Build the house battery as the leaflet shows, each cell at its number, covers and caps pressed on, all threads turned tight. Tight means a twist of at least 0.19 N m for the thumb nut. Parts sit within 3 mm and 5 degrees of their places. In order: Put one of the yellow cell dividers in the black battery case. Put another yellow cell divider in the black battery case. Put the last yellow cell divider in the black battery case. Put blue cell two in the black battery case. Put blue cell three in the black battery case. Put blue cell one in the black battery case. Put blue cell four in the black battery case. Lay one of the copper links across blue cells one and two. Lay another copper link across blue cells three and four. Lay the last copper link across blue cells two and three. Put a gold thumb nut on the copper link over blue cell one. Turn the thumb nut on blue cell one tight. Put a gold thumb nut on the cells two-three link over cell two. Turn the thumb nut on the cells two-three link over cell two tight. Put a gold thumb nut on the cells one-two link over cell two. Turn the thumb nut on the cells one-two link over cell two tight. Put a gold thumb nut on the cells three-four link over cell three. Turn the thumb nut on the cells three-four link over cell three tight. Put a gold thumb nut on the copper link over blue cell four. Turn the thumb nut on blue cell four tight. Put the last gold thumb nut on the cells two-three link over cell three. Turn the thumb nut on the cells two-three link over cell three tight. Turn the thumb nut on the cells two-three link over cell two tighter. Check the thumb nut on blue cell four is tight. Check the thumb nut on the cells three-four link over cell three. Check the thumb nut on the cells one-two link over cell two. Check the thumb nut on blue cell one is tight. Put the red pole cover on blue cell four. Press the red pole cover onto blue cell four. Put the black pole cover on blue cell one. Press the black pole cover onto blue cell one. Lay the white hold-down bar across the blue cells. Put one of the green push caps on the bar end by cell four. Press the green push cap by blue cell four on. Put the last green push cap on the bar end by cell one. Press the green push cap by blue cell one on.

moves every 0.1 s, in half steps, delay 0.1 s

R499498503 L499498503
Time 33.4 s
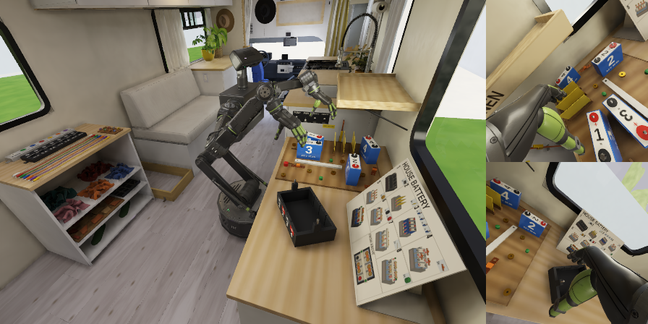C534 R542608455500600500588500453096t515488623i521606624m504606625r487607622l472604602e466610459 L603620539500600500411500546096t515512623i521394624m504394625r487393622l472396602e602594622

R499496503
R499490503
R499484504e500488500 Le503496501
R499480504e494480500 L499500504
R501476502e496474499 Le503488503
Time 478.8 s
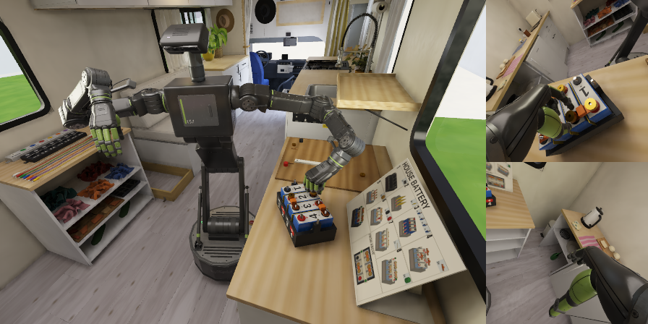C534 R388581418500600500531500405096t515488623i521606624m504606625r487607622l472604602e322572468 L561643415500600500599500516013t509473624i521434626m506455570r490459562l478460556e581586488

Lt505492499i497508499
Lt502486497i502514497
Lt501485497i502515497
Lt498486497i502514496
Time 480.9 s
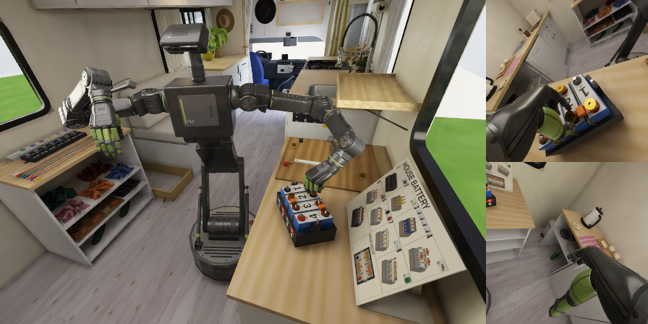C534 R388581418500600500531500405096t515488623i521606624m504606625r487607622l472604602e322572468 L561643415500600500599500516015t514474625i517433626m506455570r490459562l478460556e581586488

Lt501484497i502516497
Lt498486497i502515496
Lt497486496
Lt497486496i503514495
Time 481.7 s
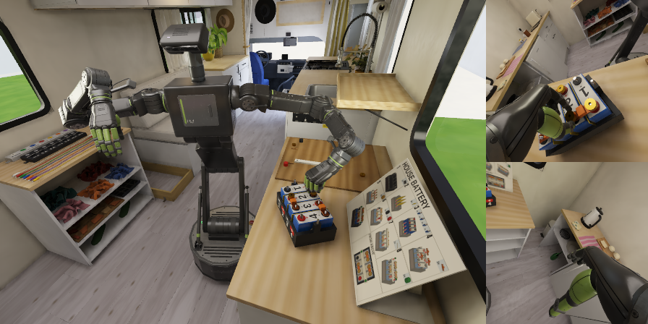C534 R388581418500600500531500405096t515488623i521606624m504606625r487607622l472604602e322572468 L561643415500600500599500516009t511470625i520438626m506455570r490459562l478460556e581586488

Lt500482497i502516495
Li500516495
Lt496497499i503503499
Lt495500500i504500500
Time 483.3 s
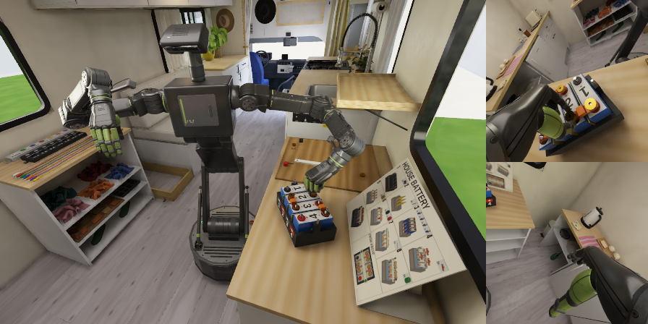C534 R388581418500600500531500405096t515488623i521606624m504606625r487607622l472604602e322572468 L561643415500600500599500516010t515471625i516437626m506455570r490459562l478460556e581586488

Lt497484496i504515495
Lt497483496
Lt498483497i503516495
Lt499482497i501517495
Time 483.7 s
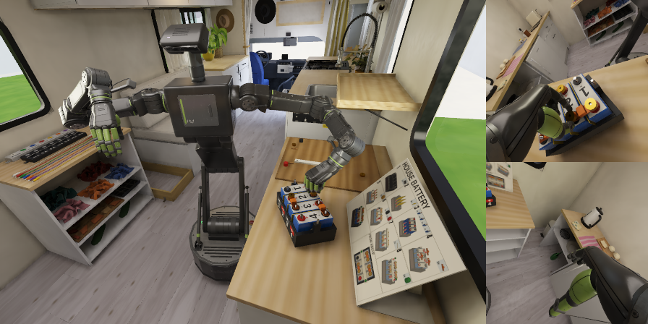C534 R388581418500600500531500405096t515488623i521606624m504606625r487607622l472604602e322572468 L561643415500600500599500516008t509470624i522438626m506455570r490459562l478460556e581586488

Li500517495
Lt496496500i503504500
Lt496499500i504501500
Lt496501500i504499500
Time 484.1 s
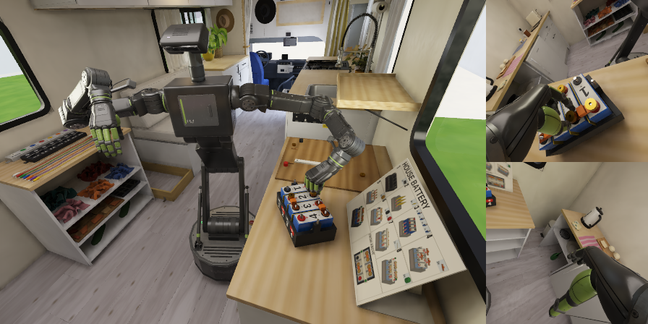C534 R388581418500600500531500405096t515488623i521606624m504606625r487607622l472604602e322572468 L561643415500600500599500516003t503466625i528441626m506455570r490459562l478460556e581586488

Lt499503499i501498499
Lt505507500i495494500
Lt512508500i489492500
Lt515507500i486494500
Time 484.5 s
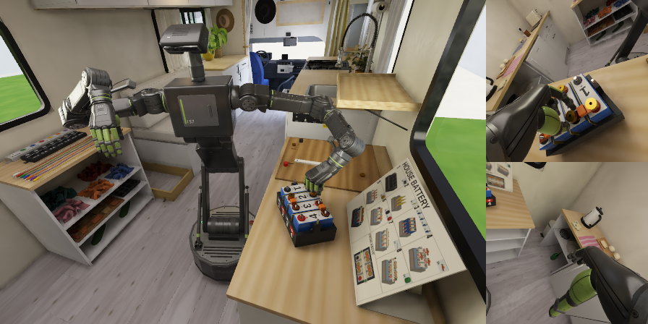C534 R388581417500600500531500405096t515488623i521606624m504606625r487607622l472604602e322572468 L561644415500600500599500516009t503470624i527437626m506455570r490459562l478460556e581586488

Lt511502499i490499499
Lt506494499i496507499
Lt502487498i500513498
Lt501484497i502515497
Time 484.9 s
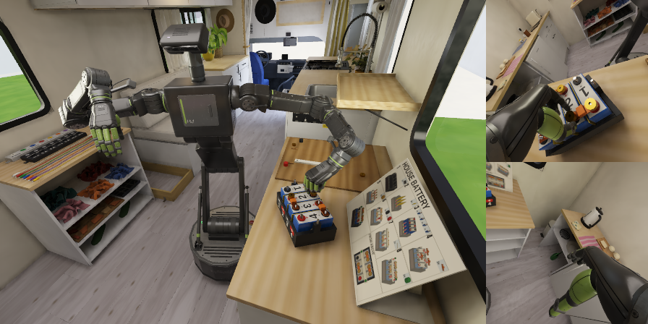C534 R388581417500600500531500405096t515488623i521606624m504606625r487607622l472604602e322572468 L561644415500600500599500516012t516472624i516436626m506455570r490459562l478460556e581586488

Lt498486497i502515496
Lt497486496
Lt497486496i503515495
Lt497485496i504515495
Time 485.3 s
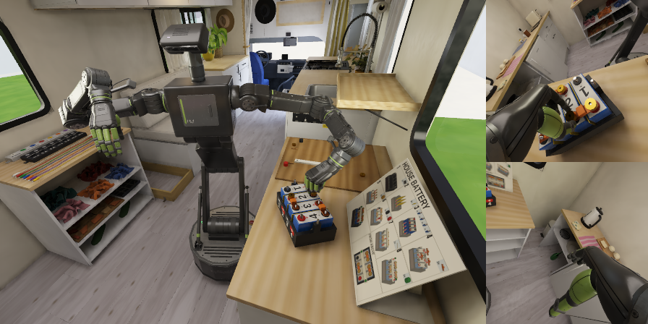C534 R388581418500600500531500405096t515488623i521606624m504606625r487607622l472604602e322572468 L561643415500600500599500516010t515471624i516437626m506455570r490459562l478460556e581586488

Lt497484496i505515495
Lt497483496i504516495
Lt498482497i502516495
Lt500482497i500516495
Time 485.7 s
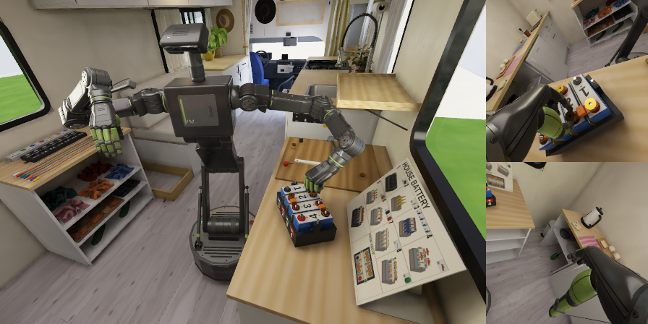C534 R388581417500600500531500405096t515488623i521606624m504606625r487607622l472604602e322572468 L561643415500600500599500516007t508469624i524439626m506455570r490459562l478460556e581586488

Li498516495
Lt496498500i503502500
Lt495501500i504499500
Lt496502500
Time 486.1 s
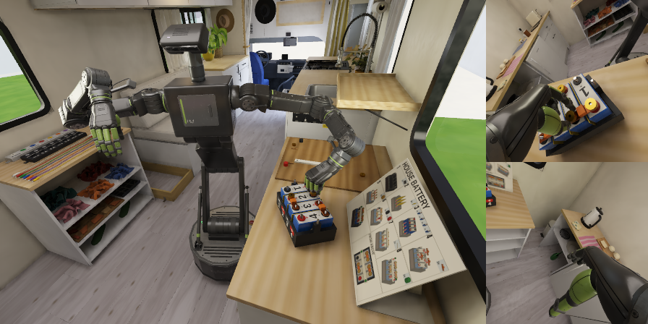C534 R388581418500600500531500405096t515488623i521606624m504606625r487607622l472604602e322572468 L561643415500600500599500516002t503465624i528442626m506455570r490459562l478460556e581586488

Lt502505500i498495500
Lt509508500i491493500
Lt515508500i486493500
Lt514504500i488497500
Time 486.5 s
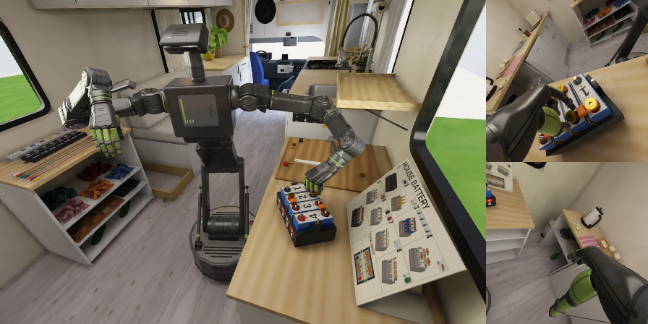C534 R388581417500600500531500405096t515488623i521606624m504606625r487607622l472604602e322572468 L561644415500600500599500516009t503470625i527437626m506455570r490459562l478460556e581586488

Lt508497499i493503499
Lt503489498i499511498
Lt501485497i502515497
Lt498486497i503515497
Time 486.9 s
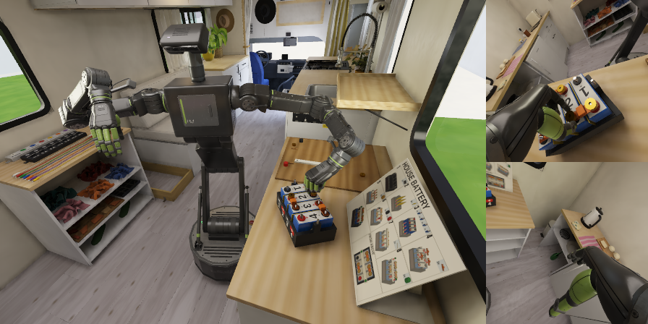C534 R388581417500600500531500405096t515488623i521606624m504606625r487607622l472604602e322572468 L561644415500600500599500516011t516472624i515436626m506455570r490459562l478460556e581586488

Li502514496
Lt497486496i502514495
Lt497485496i503515495
Lt496484496i504515495
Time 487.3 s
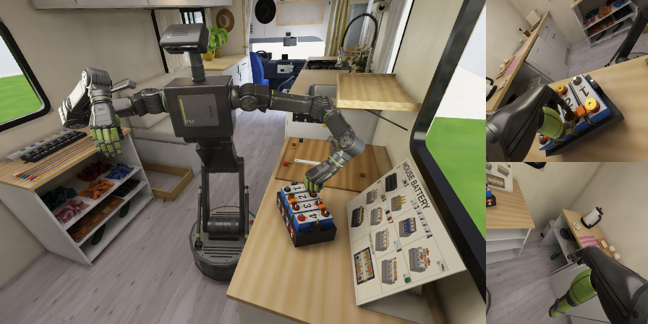C534 R388581418500600500531500405096t515488623i521606624m504606625r487607622l472604602e322572468 L561643415500600500599500516010t514471624i517437626m506455570r490459562l478460556e581586488

Lt497483496i504515495
Lt498482497i503516495
Lt499482497i501517495
Lt501482497i500517495
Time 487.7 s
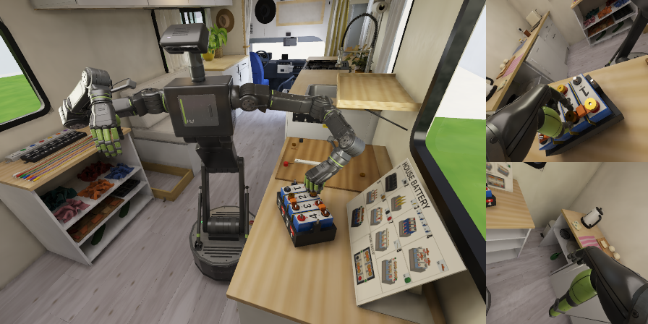C534 R388581418500600500531500405096t515488623i521606624m504606625r487607622l472604602e322572468 L561643415500600500599500516006t507468625i524439626m506455570r490459562l478460556e581586488

Lt496496500i503504500
Lt495500500i504501500
Lt495502500i503499500
Lt500504499i500497499
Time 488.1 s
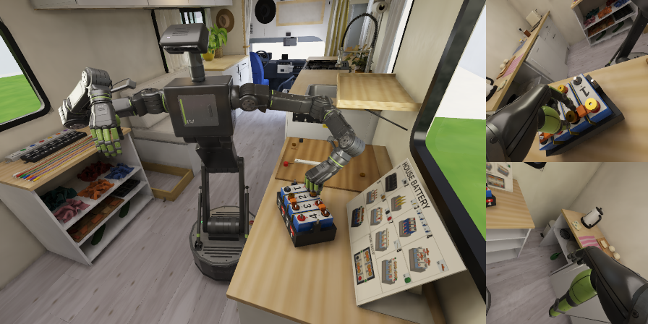C534 R388581417500600500531500405096t515488623i521606624m504606625r487607622l472604602e322572468 L561643414500600500599500516003t500466625i530441626m506455570r490459562l478460556e581586488

Lt507507499i494493499
Lt514508500i488492500
Lt515506500i487494500
Lt510500500i491500500
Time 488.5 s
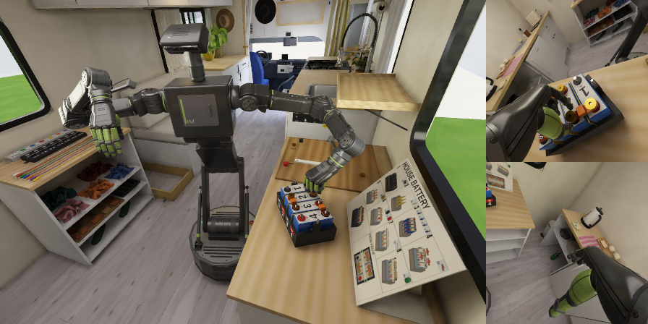C534 R388581418500600500531500405096t515488623i521606624m504606625r487607622l472604602e322572468 L561644415500600500599500516015t512474625i519433626m506455570r490459562l478460556e581586488

Lt505492499i497508499
Lt502486497i501515497
Lt501485497i502515497
Lt498486496i502514496
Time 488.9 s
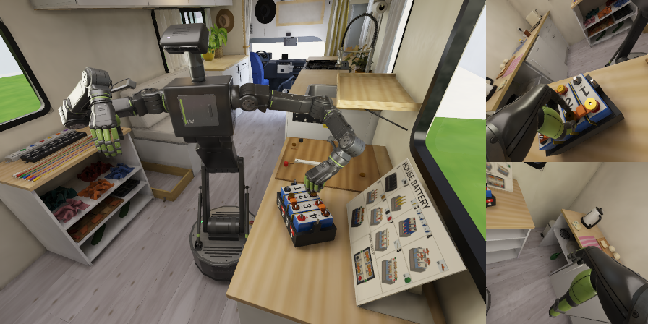C534 R388581417500600500531500405096t515488623i521606624m504606625r487607622l472604602e322572468 L561644415500600500599500516010t516471624i516437626m506455570r490459562l478460556e581586488

Lt497486497i502514496
Lt496485496i503515495
Li504515495
Lt497484496i505515495
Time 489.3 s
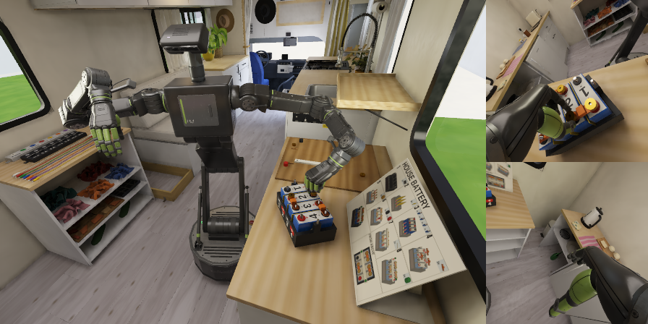C534 R388581418500600500531500405096t515488623i521606624m504606625r487607622l472604602e322572468 L561643415500600500599500516009t513471625i518437626m506455570r490459562l478460556e581586488

Lt498483496i504516495
Lt499482497i502516495
Lt500482497i499516495
Li497516495
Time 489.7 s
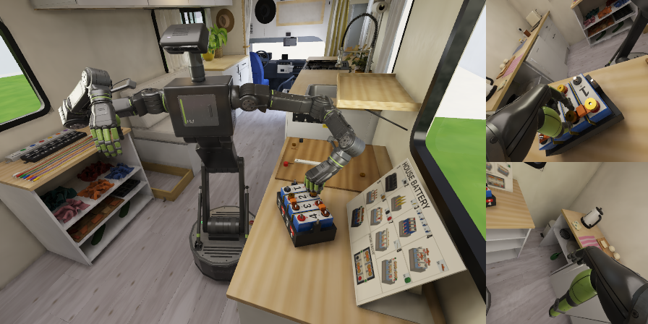C534 R388581417500600500531500405096t515488623i521606624m504606625r487607622l472604602e322572468 L561643415500600500599500516005t506468625i526440626m506455570r490459562l478460556e581586488

Lt496498500i503502500
Lt495501500i504499500
Lt497503500i502497500
Lt503505500i497494500
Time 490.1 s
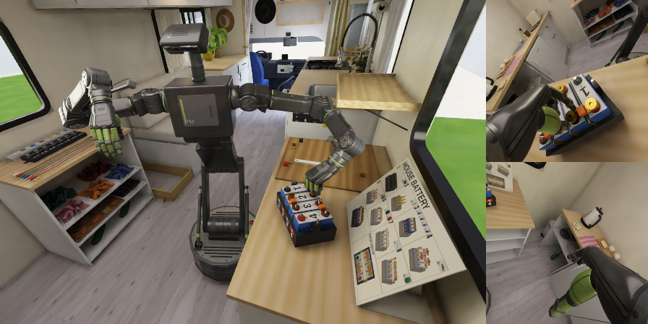C534 R388581417500600500531500405096t515488623i521606624m504606625r487607622l472604602e322572468 L561643414500600500599500516004t500467625i530441626m506455570r490459562l478460556e581586488

Lt510507500i490493500
Lt515507500i486494500
Lt513503499i489498499
Lt508496499i495505499
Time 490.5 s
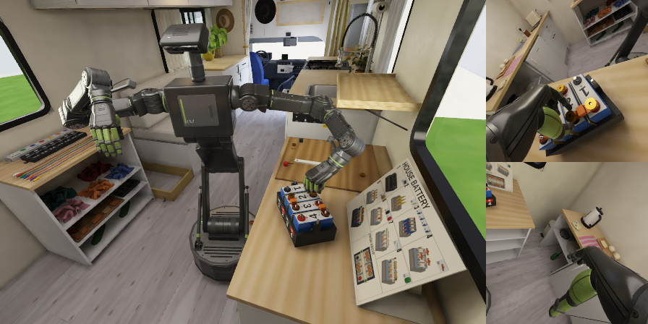C534 R388581418500600500531500405096t515488623i521606624m504606625r487607622l472604602e322572468 L561644415500600500599500516015t514474625i517433626m506455570r490459562l478460556e581586488

Lt503488498i500512498
Lt501485497i502515497
L499498503t497486497i502514497
Li502514496
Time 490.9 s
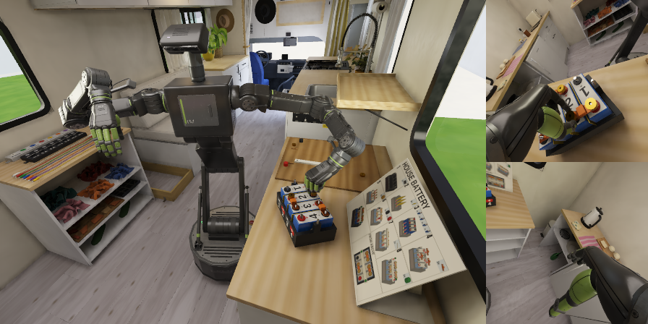C534 R388581417500600500531500405096t515488623i521606624m504606625r487607622l472604602e322572468 L561643415500600500599500516010t516471624i516437626m506455570r490459562l478460556e581586488

Lt497486496i503514495
Lt497485496i504515495
Lt497484496i504515495
Lt498483497i503515496
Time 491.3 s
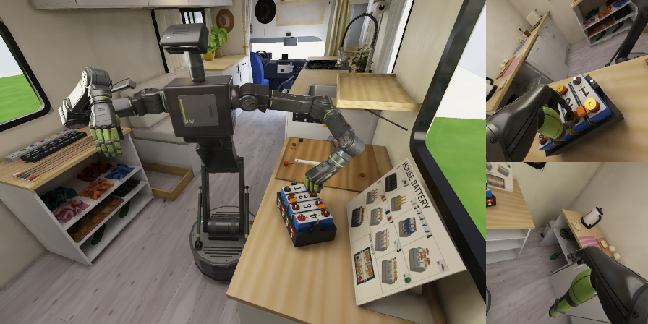C534 R388581418500600500531500405096t515488623i521606624m504606625r487607622l472604602e322572468 L561644415500600500599500516008t510470624i520438626m506455570r490459562l478460556e581586488

Lt499483497i502516495
Lt501483497
Lt502483497i499516495
Lt497498500i503502500
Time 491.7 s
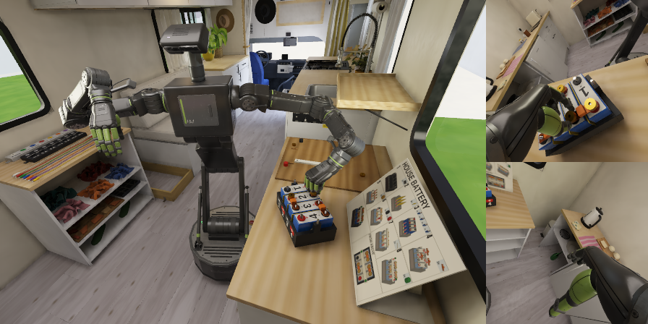C534 R388581418500600500531500405096t515488623i521606624m504606625r487607622l472604602e322572468 L561643415500600500599500516002t504466624i526441626m506455570r490459562l478460556e581586488

Lt495501500i505499500
Lt496502500
Lt500505500i499495500
Lt508507500i493492500
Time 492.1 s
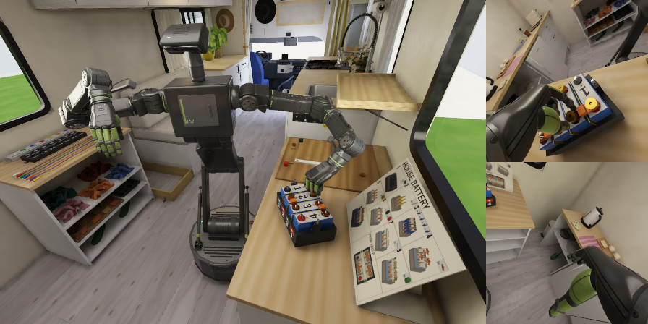C534 R388581417500600500531500405096t515488623i521606624m504606625r487607622l472604602e322572468 L561644414500600500599500516005t500468625i530440626m506455570r490459562l478460556e581586488

Lt514507500i487492500
Lt514505500i487495500
Lt509499499i492502499
Lt504491498i498510498
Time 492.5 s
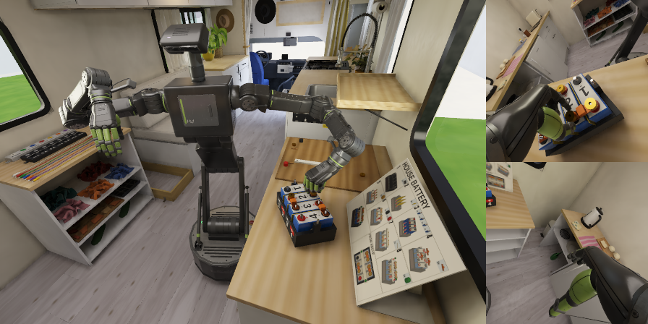C534 R388581418500600500531500405096t515488623i521606624m504606625r487607622l472604602e322572468 L561644415500600500599500516014t515474625i515433626m506455570r490459562l478460556e581586488

Lt502485497i502516497
Lt498486497i502515497
hold
Lt497486497i503514496
